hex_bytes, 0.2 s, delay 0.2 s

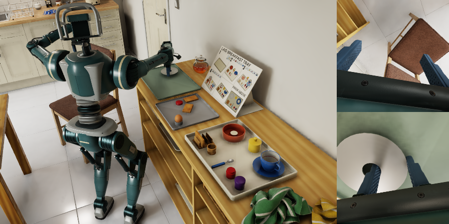R -57 948 1973, 0 100 1, -13 1 -99, 48. L -646 761 1966, 0 100 0, -94 0 33, 110. Base. Camera 976, -3 55 84, 100 6 0

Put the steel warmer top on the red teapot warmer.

7A58D86448048087D2A5E800800800800800800000800800800
